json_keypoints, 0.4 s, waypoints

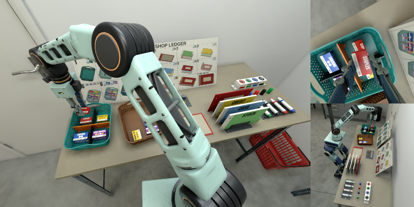R 435 450 112, 0 1 -100, 100 -6 0, 33. Base. Camera -2 128 615, 66 -6 -75, -9 -100 0
{"arm": {"points": [435.4, 449.1, 232.4, 408.7, 451.5, 112.4, 462.1, 448.2, 112.4]}, "base": [0.0, 0.0, 0.000]}

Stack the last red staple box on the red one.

{"arm": {"points": [433.1, 462.4, 220.1, 407.1, 460.9, 100.1, 459.1, 465.1, 100.1]}, "base": [0.0, 0.1, 0.000]}
